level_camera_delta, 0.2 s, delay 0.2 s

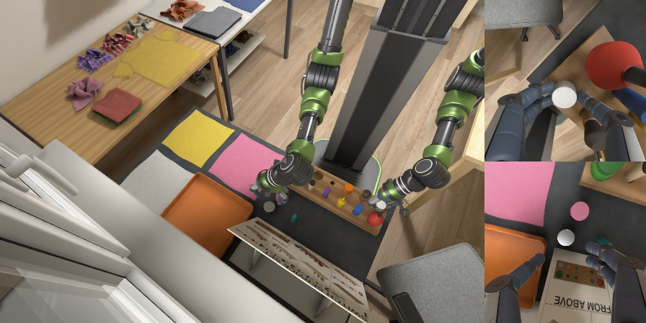R 38 866 375, 0 100 -1, 97 0 -25, 62, tips 0 -40 145, 12 39 147, -12 39 146. L 451 951 368, 2 100 0, -99 2 -12, 31, tips 0 25 145, 12 -23 146, -12 -23 146. Base. Camera 1000, -6 85 52, 100 7 0

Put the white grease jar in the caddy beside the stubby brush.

R500500500500500500501t500500500i500501500m500500500 L500501500500500500514t500508500i500493500m500493500
